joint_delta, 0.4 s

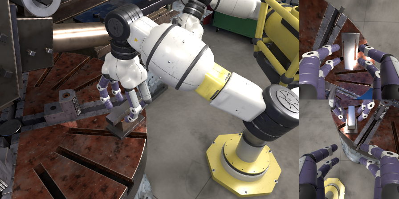R joints 101 12 -74 99 -102 76 -48, 698 180 139, 43 48 -77, 74 -67 0, 84, tips 29 -55 234, 29 55 234, -29 55 235, -29 -55 234. L joints 105 29 -81 62 90 -106 -9, 883 357 106, 10 1 -100, -73 68 -7, 71, tips 30 48 235, 29 -48 235, -29 -48 235, -29 48 235. Torso joints 553. Camera 809 962 725, -3 -72 -70, -100 5 -1

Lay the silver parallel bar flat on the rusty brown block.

R501500500500500500501501t500499500i500500500m500500500r500499500 L574508439527544495515499t500500500i500501500m500499500r500500500
